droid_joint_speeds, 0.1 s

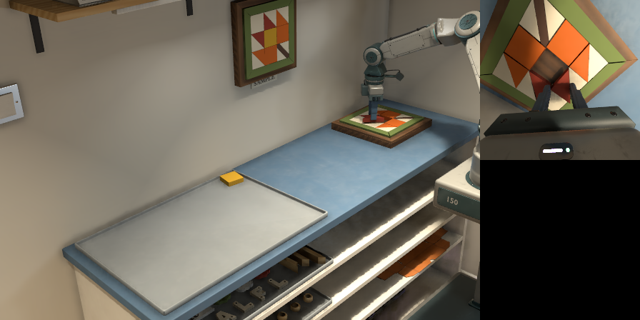R joints -40 -59 -125 82 -50 65 -33, -137 -565 63, 0 0 -100, 70 71 0, 38. Torso joints 443. Base. Camera 1591 640 918, -60 -67 -44, -73 68 -5

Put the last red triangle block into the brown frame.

[-0.01, -0.04, -0.03, 0.01, -0.03, -0.04, 0.02, 0.69, 0.000, 0.000, 0.000, 0.00]
